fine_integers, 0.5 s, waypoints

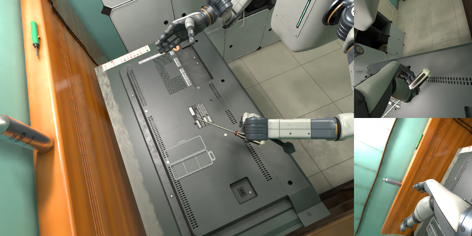R 514 -18 422, 62 78 12, 78 -58 -25, 96, tips 15 -12 123, 21 106 124, 4 106 125, -13 107 122, -28 104 102. L 384 279 155, 28 3 -96, 79 57 25, 19, tips 17 -32 123, 20 -67 124, 4 -64 126, -12 -62 122, -28 -64 109. Camera 620 459 917, -3 -43 -90, -92 37 -15
51409,-1848,42166,-15857,-5330,-15822,9600,1493,-1201,12307,2112,10563,12425,394,10631,12533,-1255,10666,12163,-2814,10435,10223,38416,27891,15544,13426,25648,2303,1881,1708,-3156,12308,2030,-6709,12429,382,-6366,12645,-1240,-6183,12179,-2796,-6391,10904

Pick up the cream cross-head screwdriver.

51401,-1843,42109,-15861,-5332,-15822,9600,1492,-1200,12307,2112,10562,12425,393,10631,12533,-1256,10666,12164,-2814,10435,10224,40678,27473,17774,5715,27833,-965,428,1669,-5868,11204,2068,-5516,12105,473,-4626,11858,-1241,-6176,12181,-2774,-6467,10901
